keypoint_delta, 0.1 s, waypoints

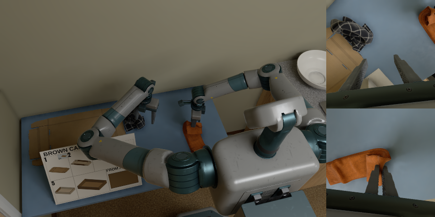R 221 1495 949, 0 100 -1, 10 1 100, 9. L -41 1373 894, 0 100 0, 96 0 -28, 74. Base. Camera 1550, 3 82 57, 100 -4 0

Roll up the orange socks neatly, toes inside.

R499497465504500561499489551 L500500500500499500500500502 B500500500
